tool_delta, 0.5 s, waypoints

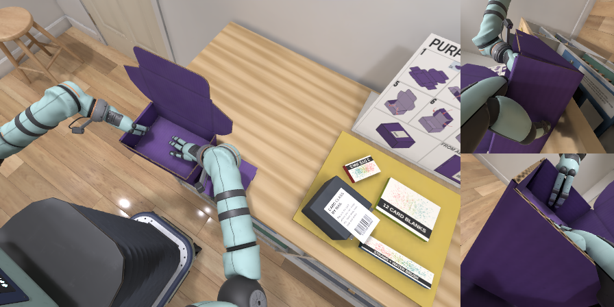R -117 659 245, -13 99 5, -74 -13 66, 24, tips 47 87 62, 23 120 82, 4 128 86. L -272 619 332, 35 90 28, -86 18 48, 4, tips 12 -32 103, 19 -47 105, 4 -49 105. Base. Camera 1440, 1 93 38, 100 -1 0

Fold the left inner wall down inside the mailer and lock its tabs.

R515496507504500510485t500500500i500500500m504476518 L496502503504501510497t505469482i497523488m500512494 B500500500
